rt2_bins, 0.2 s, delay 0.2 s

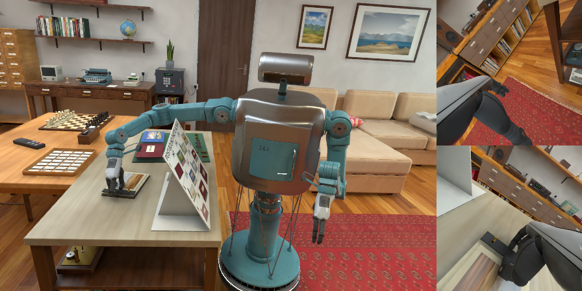R 475 -557 811, -3 14 -99, 99 17 0, 8, tips 18 30 106, 18 63 108, 6 44 64. L 368 195 760, -17 0 -99, -99 0 17, 96, tips 15 12 123, 21 -106 124, 4 -106 125. Base. Camera 1286 27 1388, -91 -22 -36, -26 96 6

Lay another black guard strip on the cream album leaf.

0 127 128 141 128 128 128 227 128 126 127 128 130 128 128 128 128 128 128 128 128 128 128 0 128 128 128 128 128 128 128 128 128 128 128 128
